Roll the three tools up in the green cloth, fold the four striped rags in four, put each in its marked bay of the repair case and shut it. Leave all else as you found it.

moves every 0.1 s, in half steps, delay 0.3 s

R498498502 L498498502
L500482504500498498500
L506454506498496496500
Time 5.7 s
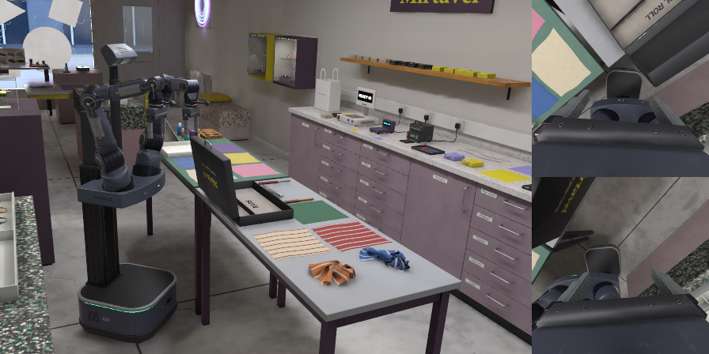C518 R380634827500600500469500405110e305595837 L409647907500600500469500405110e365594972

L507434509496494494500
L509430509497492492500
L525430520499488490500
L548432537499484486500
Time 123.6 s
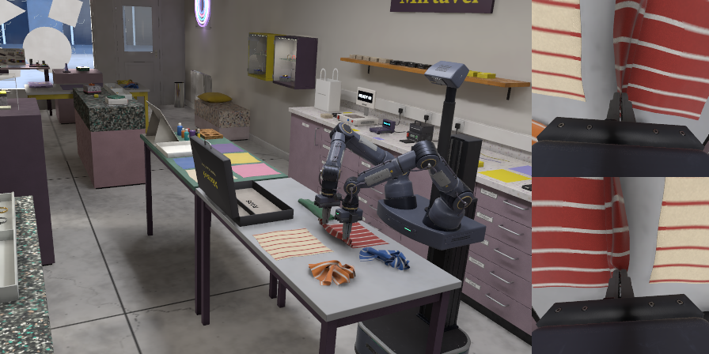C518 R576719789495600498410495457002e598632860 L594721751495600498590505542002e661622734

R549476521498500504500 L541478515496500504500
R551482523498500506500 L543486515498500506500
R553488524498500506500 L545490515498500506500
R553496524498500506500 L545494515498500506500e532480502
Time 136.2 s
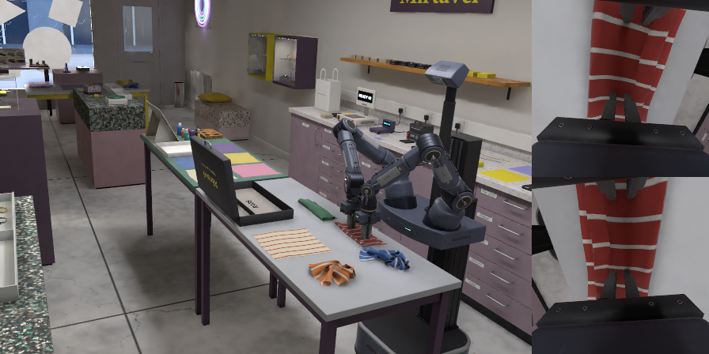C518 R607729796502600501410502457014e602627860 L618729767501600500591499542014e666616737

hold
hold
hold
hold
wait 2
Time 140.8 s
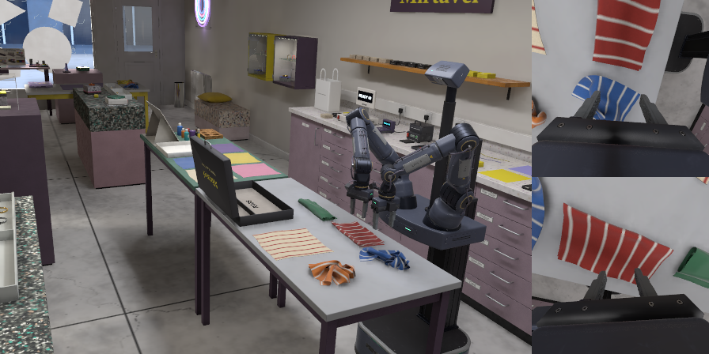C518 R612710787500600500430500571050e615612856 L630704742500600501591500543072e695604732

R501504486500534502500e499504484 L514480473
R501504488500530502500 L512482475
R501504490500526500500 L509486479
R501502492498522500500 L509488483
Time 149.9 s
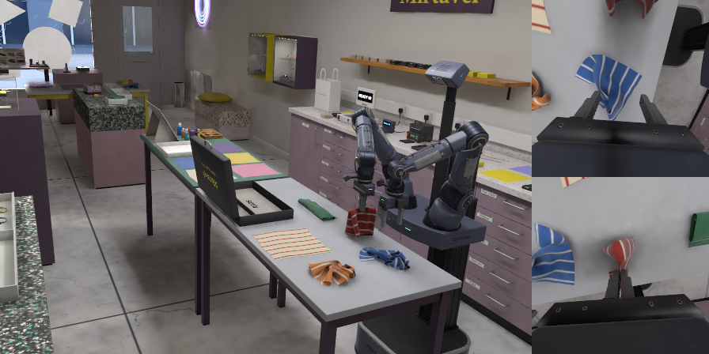C518 R613699776500600500471500596003e620610848 L634697731500600500591500543072e703601733

hold
hold
hold
hold
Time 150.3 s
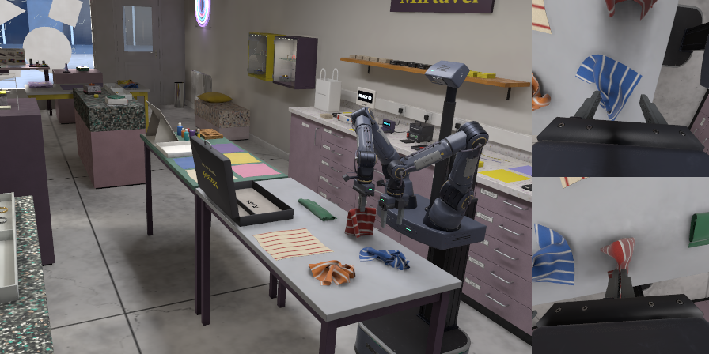C518 R612699776500600500471500596003e620610848 L634697731500600500590500543072e703601733

hold
hold
hold
hold
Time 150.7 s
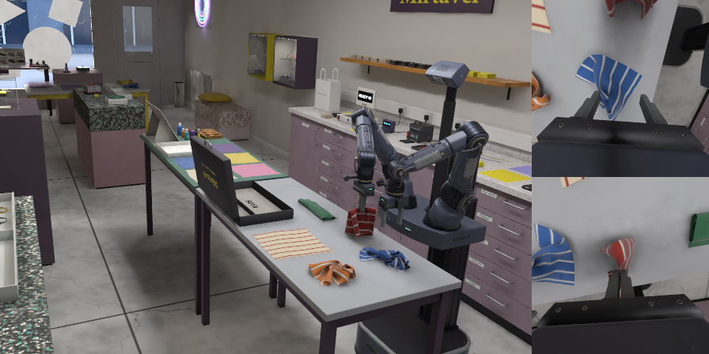C518 R612699776500600500471500596003e620610848 L634697731500600500590500543072e703601733

hold
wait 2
R497504510498498500500
R493508522494498498500
R488512531490496495500
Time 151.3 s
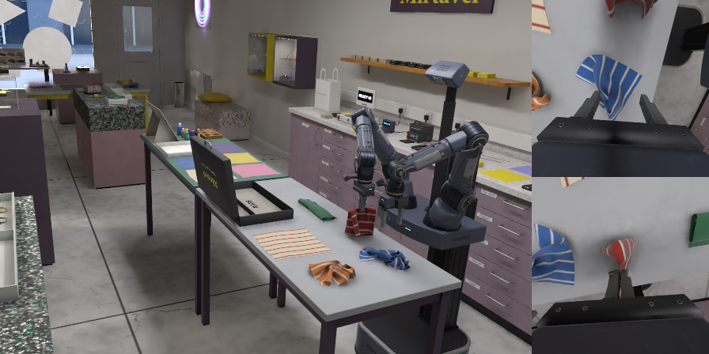C518 R612699776500600500471500596003e620610848 L634697731500600500591500543072e703601733

R486514535486496493500
R486518535486496493500
R486520535486496495500
R486522533484496495500
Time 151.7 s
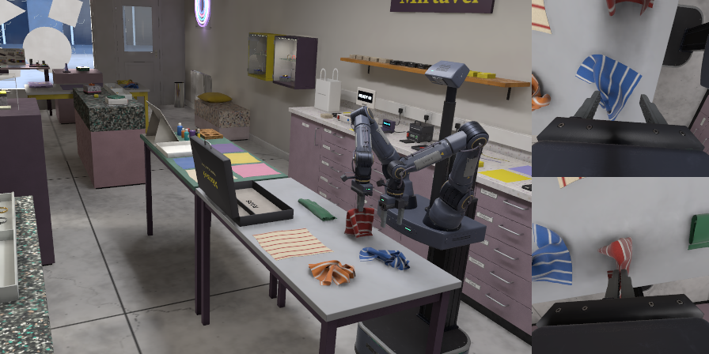C518 R611701779502600496469504595003e619609852 L634697731500600501591500543072e703601733

R488526533484496493500
R488526529484494493500
R488526529482494493500
R488528529482496493500e481522547
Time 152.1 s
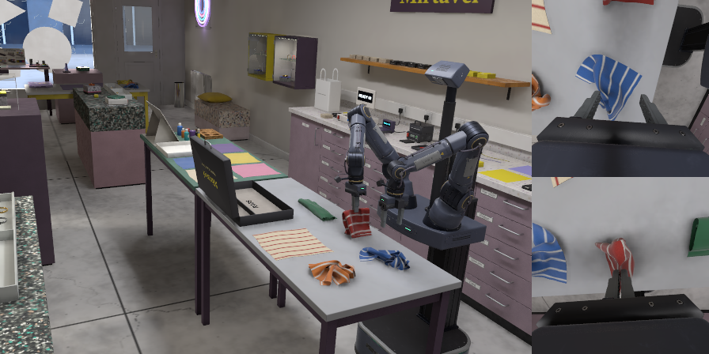C518 R608704785506599487467514593003e617609862 L634697731500600501591500543072e703601733

R488530531482496493500e479526547
R488528527482496495500e479526545
R488528527482496495500e479530545
R490530527482496493500
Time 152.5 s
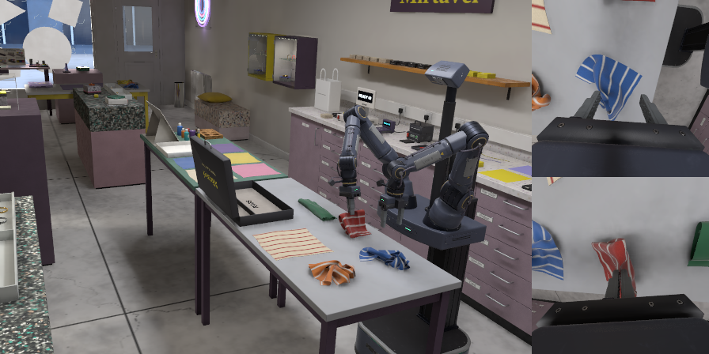C518 R605711792512596474465528589003e614613871 L634697731500600501590500543072e704601733

R490530527482496493500
R490528527482496495500
R488528527482498495500
R488522525484498493500
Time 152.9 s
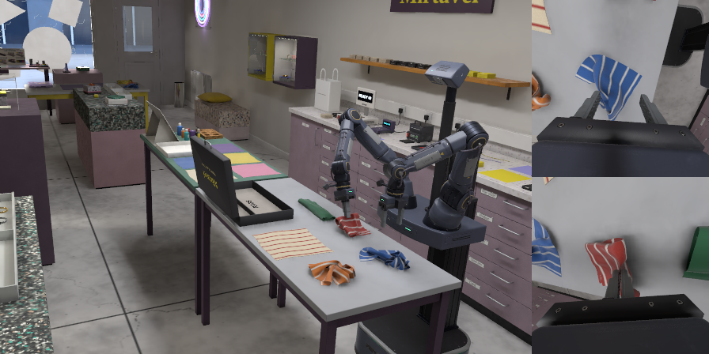C518 R602718798517591463464541584003e610619881 L634697731500600501590500543072e703601733

R490516525488498493500
R493512522490500495500
R495508516492500497500 L502498500
R497504510
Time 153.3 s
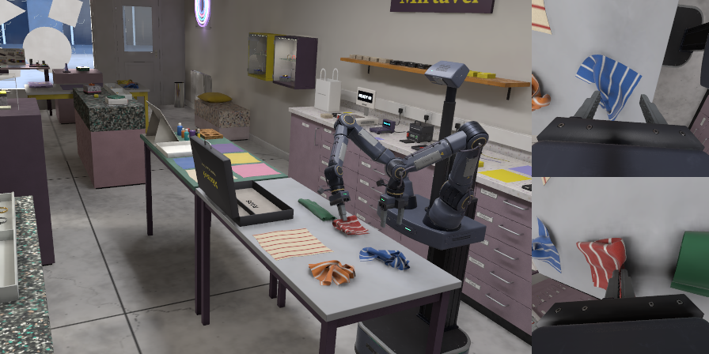C518 R599723804522585452464553577003e607627892 L634697731500600500590500543072e704601733

hold
hold
hold
hold
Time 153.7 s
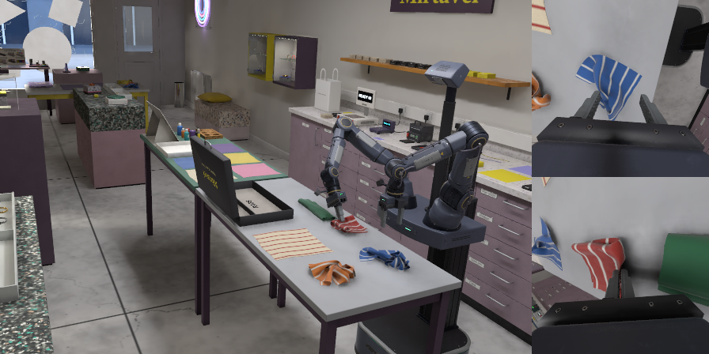C518 R598725807525582448465558574003e606632897 L634697731500600500590500543072e704601733

hold
R502498498
hold
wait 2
R502498504500500500527
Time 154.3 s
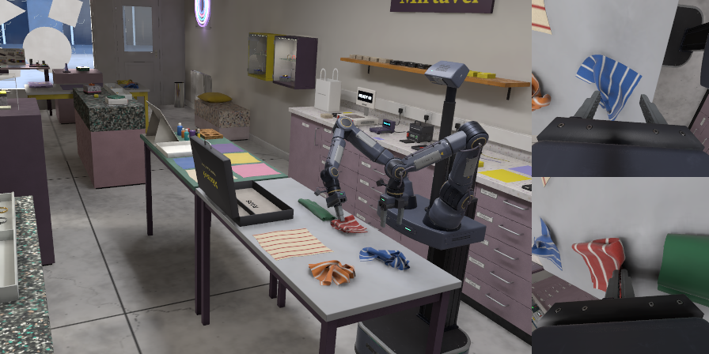C518 R598725807524582448465557574003e606632897 L634697731500600500591500543072e704601733

R499496508
R497494510
R497494508
R500496504
hold
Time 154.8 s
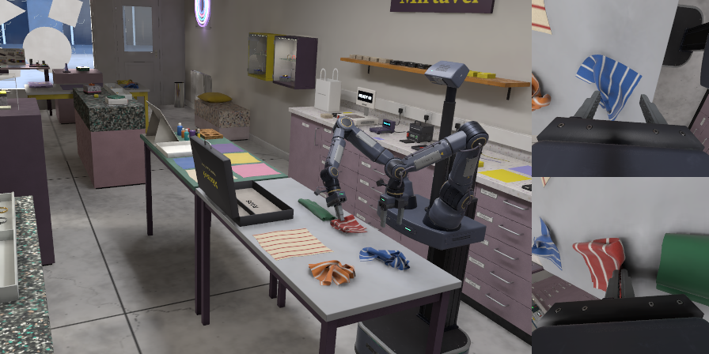C518 R598725808524582448465557574008e606632898 L634697731500600500591500543072e704601733

hold
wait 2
R500484506506500502500
R497468510514500507500
R502458506521500511500
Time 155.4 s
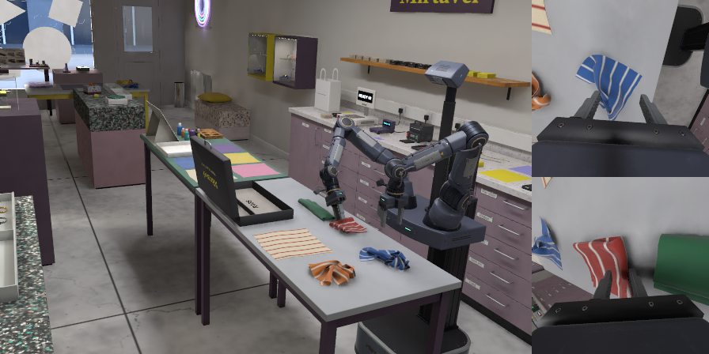C518 R597724809525582448465557574030e607631899 L634697731500600500591500543072e704601733

R506456500529500514500
R513460491533500514500
R517466481533500514500
R520472477531500516500
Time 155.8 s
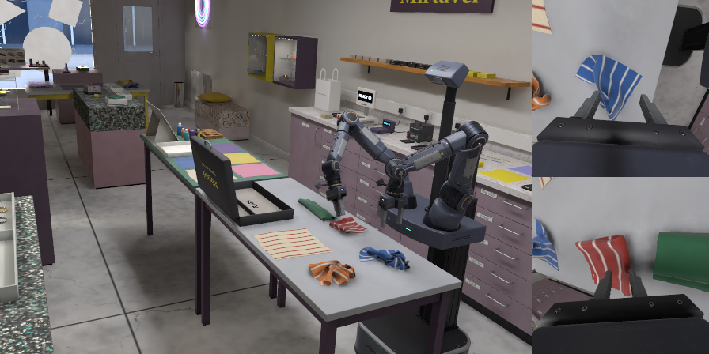C518 R597718810520589458462546580030e611623895 L634696731500600500590500543072e704601733

R520474477531500516500
R517476479529500516500e506484444
R515478481525500514500e501492450
R513484487519500509500
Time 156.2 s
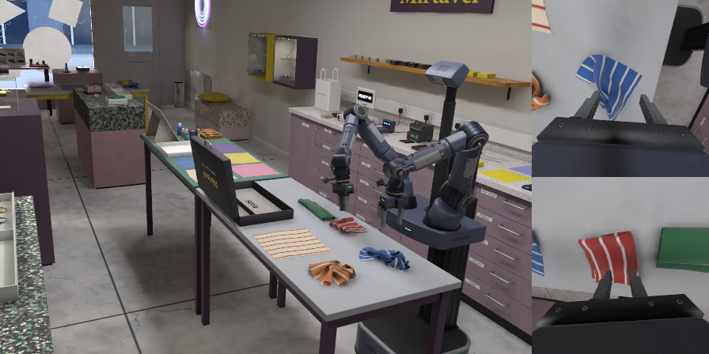C518 R600711806509598480458522588030e617612881 L634697731500600500590500543072e703601733

R511488491516500507500
R506492494
hold
hold
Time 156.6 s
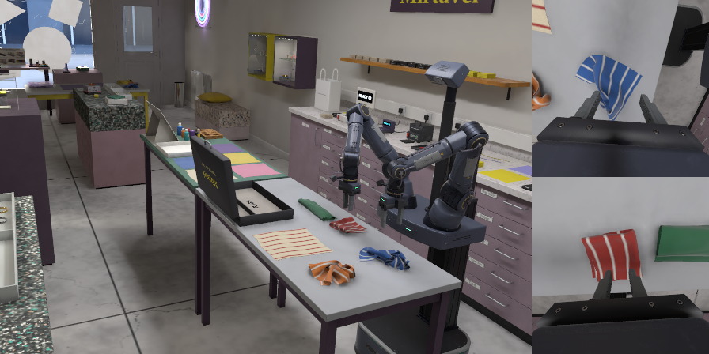C518 R603708802501600496457504590030e618609870 L634697731500600500591500543072e703601733

hold
B504499500
B516495501
B530491501
B539488502
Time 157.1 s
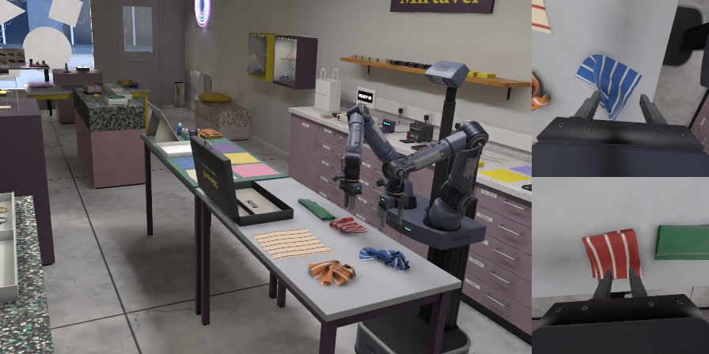C518 R603707802500600500457500590030e618609868 L634697731500600500591500543072e704601733

B537489501
B525493501
hold
hold
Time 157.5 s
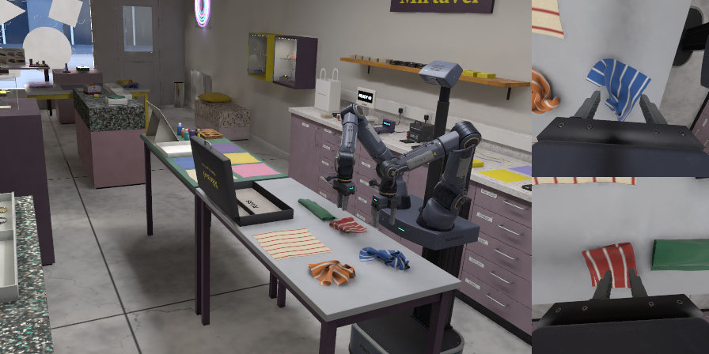C518 R592707800500600500457500590030e607609866 L624697729500600500590500543072e693602731

hold
hold
hold
hold
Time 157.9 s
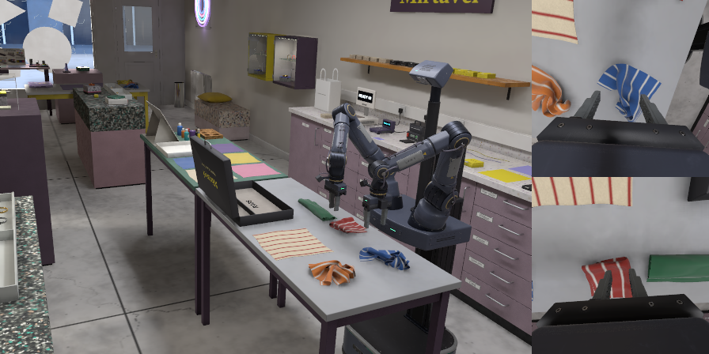C518 R586707799500600500457500590030e601609865 L617696728500600500590500543072e687601730

hold
hold
R492496497500492500520 L488500501500500500478
R480492493500482500500 L472502502
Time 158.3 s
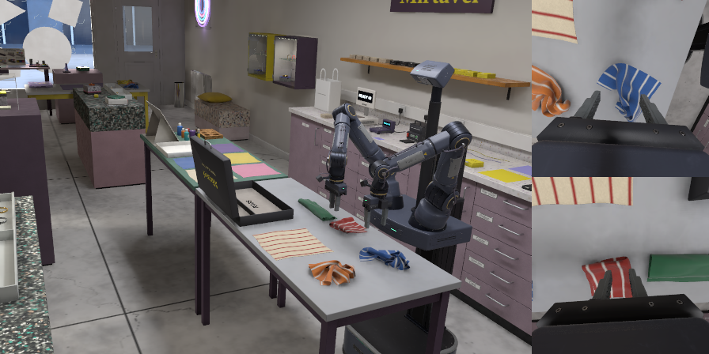C518 R586707798500600500457500590030e601609865 L617697728500600500590500543072e687601730

R471488488500472500500 L456502503
R465484486500466500500 L450502505
R463484485500464500500 L448502504
R463482483500464500500 L446502504
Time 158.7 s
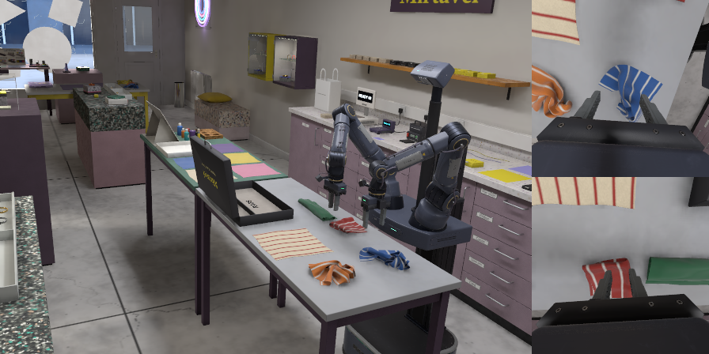C518 R584706798500600500452500587030e600610865 L614697728500600501590499543072e684602729

R463484483500464500500 L446504502
R461486483500464502500 L444504504
R461490483500464502500 L446502504
R459490481500464502500 L446502504
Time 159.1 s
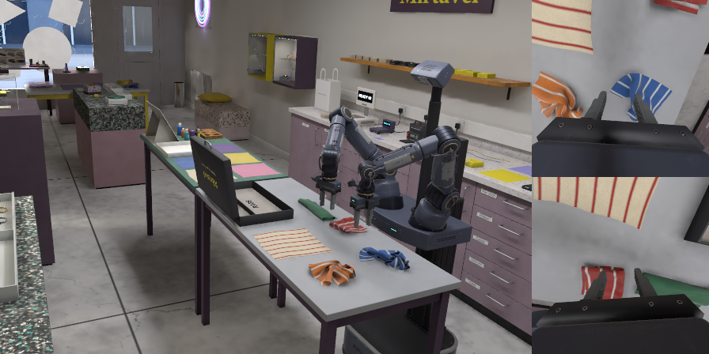C518 R576703794501600500431500572050e596613863 L603698728501600501590499543050e674606727

R459492481500466500500 L446504502
R457494481500464500500 L446502504
R453498479500464500500e471536480 L446502504
R455500479500464500500e471538478 L446502504
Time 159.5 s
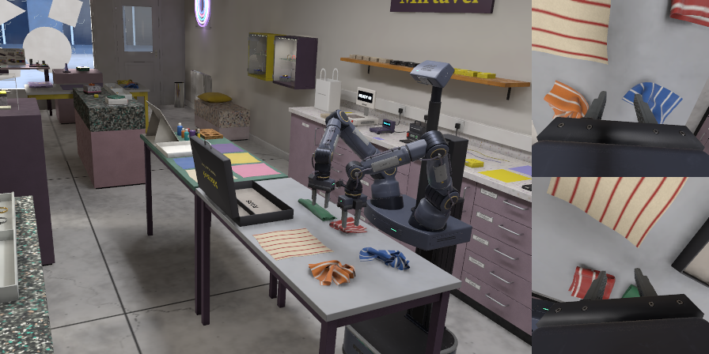C518 R567701790500600500414500551050e592617861 L591698729501600501590499543050e664611726

R453500479500464502500 L446504502
R451500477500464502500 L446504504
R451502477500464500500 L446502504
R451502477500464500500 L444502504
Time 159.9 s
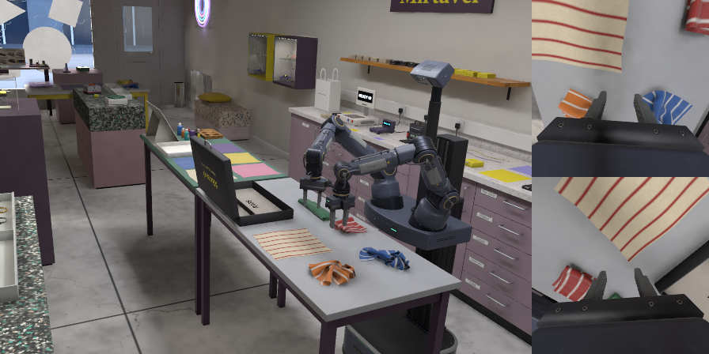C518 R557700786501600500404500527050e586624857 L579699730501600501590499543050e654617727

R451502477500464502500 L446504502
R451502477500464502500 L446504502
R453502479498464500500 L448502502498500502500
R453502479498464500500 L446502504
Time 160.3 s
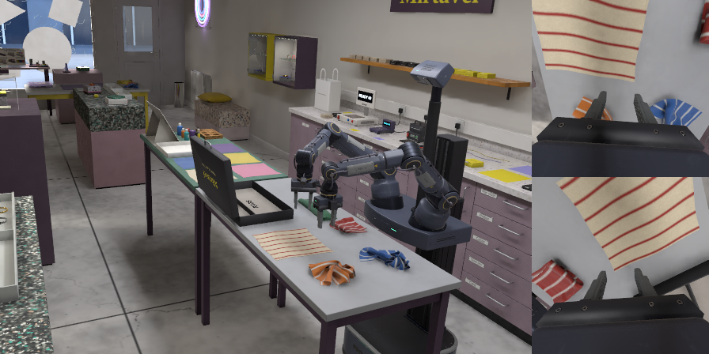C518 R548701781501600500400501504050e582631850 L568700730501600501590499543050e643624729

R457502481500468502500 L452502505
R463500481500472502500 L460502503
R471500486500478502500 L468500500
R479500491500482500500 L476500502
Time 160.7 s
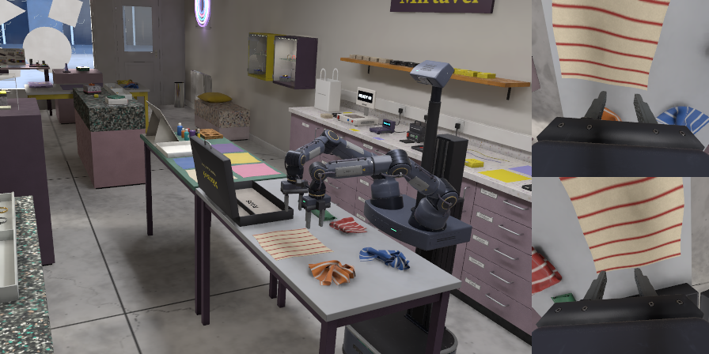C518 R537701777501600500402501478050e580639841 L556701731500600500590500543050e633633734

R488500495 L488500503
L498500502
R502498500500500502500
R504498502
